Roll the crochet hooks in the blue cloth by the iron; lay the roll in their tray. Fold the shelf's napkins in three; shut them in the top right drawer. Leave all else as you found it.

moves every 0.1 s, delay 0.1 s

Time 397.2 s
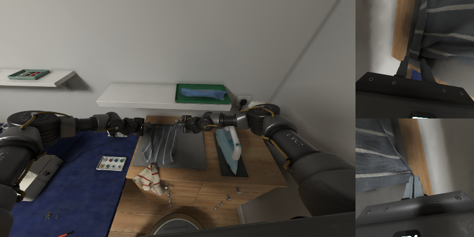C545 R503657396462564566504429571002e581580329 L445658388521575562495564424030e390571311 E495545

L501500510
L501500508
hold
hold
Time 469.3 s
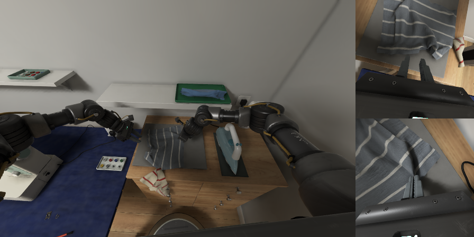C545 R504659369471588537547479586002e582578330 L444647353557582502503500400026e374567302 E495545

hold
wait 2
L507502503499498503500
L513504506499496506500
L519509508499495509500
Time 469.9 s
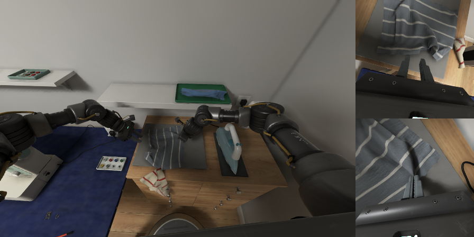C545 R504659369471588537547479586002e582578330 L447648354554584502506499400026e377567304 E495545

L520515508499493512500
L519521508499493513500
L515524507499493512500
L510524503499495509500
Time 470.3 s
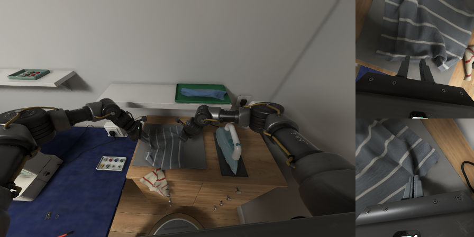C545 R503659368471588537547479586002e582578330 L453654357541591505514499401026e385568309 E495545

L507522501500497505500
L503514500
L501505500500499501500
hold
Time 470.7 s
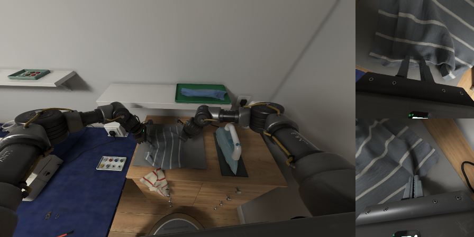C545 R503659369471588537547479586002e582578330 L456661358534594506518500402026e393571313 E495545

hold
R500501500 L500503500500500500494
hold
hold
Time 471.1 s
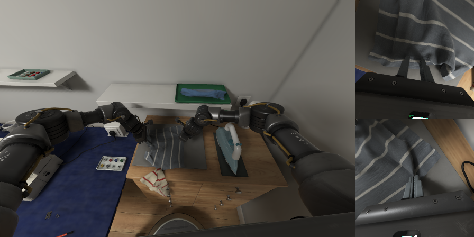C545 R503659369471588538547479586002e582578330 L456661358534594506519500402021e393571313 E495545

hold
L500503500500501500496
hold
L500503500500500500495
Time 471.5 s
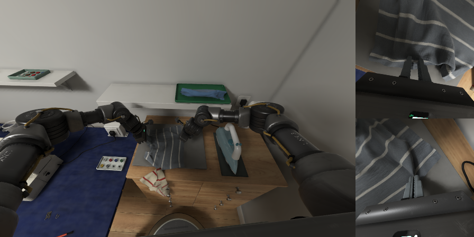C545 R503659368471588537547479586002e582578330 L456661358534594506518500402017e393571313 E495545

hold
L500503500500500500497
hold
L500503500500500500497
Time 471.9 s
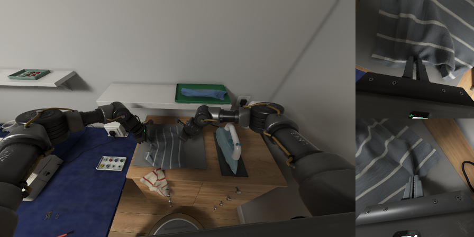C545 R503659368471588537547479586002e582578330 L456661358534594506518500402009e393571313 E495545

hold
L500503500500500500506
hold
hold
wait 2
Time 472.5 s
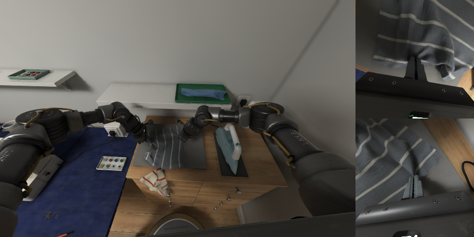C545 R503659368471588537547479586002e582578330 L456661358534594507519500402009e393571313 E495545

hold
L500503499500500500497
hold
hold
L500503500499501500505
